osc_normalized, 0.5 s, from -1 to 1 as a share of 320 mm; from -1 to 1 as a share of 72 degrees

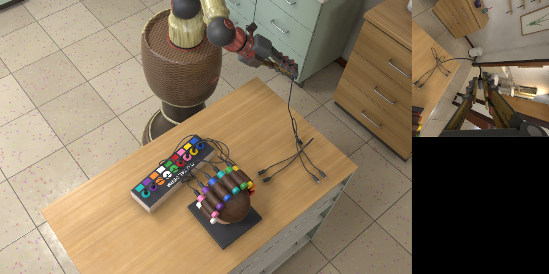R 648 -264 1408, 67 48 -57, 53 23 82, 12. Base. Camera 959 -1203 2437, -31 46 -83, 81 58 2

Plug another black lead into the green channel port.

[0.000, -0.028, 0.276, 0.102, -0.006, -0.038, 1.00, 0.000, 0.000, 0.000]
